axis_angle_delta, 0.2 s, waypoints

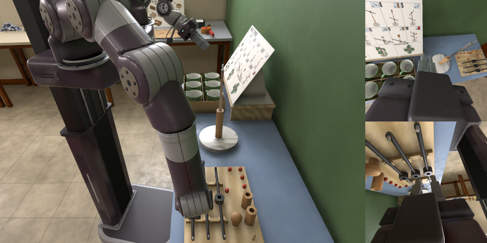R 362 -282 85, -11 56 -82, -98 -20 -1, 26. L 311 284 369, 77 -9 -63, -11 -99 0, 4. Base. Camera 446 -699 686, -20 79 -58, 97 22 -4

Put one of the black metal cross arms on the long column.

right position: 0.0 0.0 -0.8; rotation: -0.90 -0.41 -0.18 0.4
left position: 0.0 0.1 0.0; rotation: -0.02 0.75 0.66 0.1; gripper: 0.7
base: 0.0 0.0 0.0
